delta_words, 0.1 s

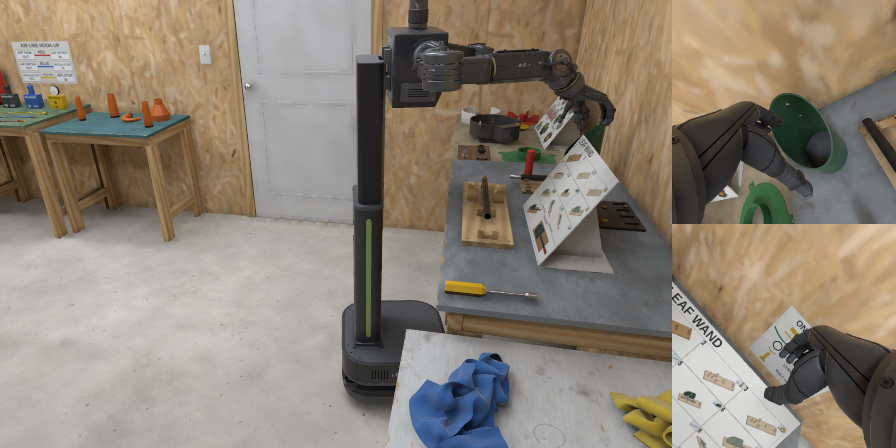R 666 343 1288, 21 98 0, 98 -21 -1, 45, tips 12 11 105, 18 67 105, 3 68 105, -11 68 102, -23 70 92. L 893 484 1868, 0 100 0, -100 0 -6, 81, tips 13 11 103, 18 -88 105, 3 -90 105, -11 -90 102, -24 -88 85. Base. Camera 1595, -1 43 90, 100 3 0

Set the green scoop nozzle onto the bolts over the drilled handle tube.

R near 1 close 1t500500500m500500500r500500500 L down 3 tipaway 0 close 1t500494501i500504500m500504500r500504500l500503502 B500500500
